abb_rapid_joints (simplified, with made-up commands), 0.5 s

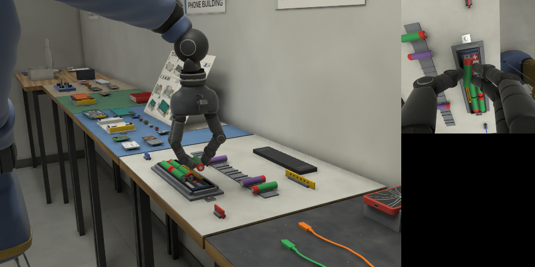R joints 3 132 8 127 -69 39 -23, 500 -490 78, 2 0 -100, -94 34 -2, 13, tips 0 -19 176, 15 16 177, -15 16 178. Torso joints 370. Base. Camera -19 -1338 402, 51 82 -25, 84 -54 -3
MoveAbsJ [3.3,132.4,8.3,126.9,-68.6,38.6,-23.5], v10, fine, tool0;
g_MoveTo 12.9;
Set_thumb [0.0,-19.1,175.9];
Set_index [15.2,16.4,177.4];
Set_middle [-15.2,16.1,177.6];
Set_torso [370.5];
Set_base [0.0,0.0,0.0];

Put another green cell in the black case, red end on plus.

MoveAbsJ [5.2,131.5,6.3,130.1,-68.0,37.3,-36.0], v60, fine, tool0;
g_MoveTo 0.0;
Set_thumb [0.0,-12.6,173.6];
Set_index [15.2,12.5,176.3];
Set_middle [-15.2,11.9,176.4];
Set_base [-0.2,0.2,0.0];
